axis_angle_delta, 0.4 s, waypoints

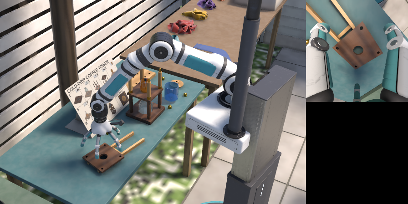R 534 377 116, -1 0 -100, 8 100 -1, 158, tips 0 -101 140, 96 -31 141, 59 81 140, -59 81 141, -95 -31 141. Base. Camera -612 1318 1438, 53 -61 -59, -75 -66 0

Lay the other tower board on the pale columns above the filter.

position: 0.0 1.8 -6.2; rotation: 0.13 -0.14 0.98 2.1; thumb: 0.0 0.0 0.0; index: 0.0 0.0 0.0; middle: 0.1 0.0 0.0; ring: -0.1 0.0 0.0; little: 0.0 0.0 0.0
base: 0.0 0.0 0.0
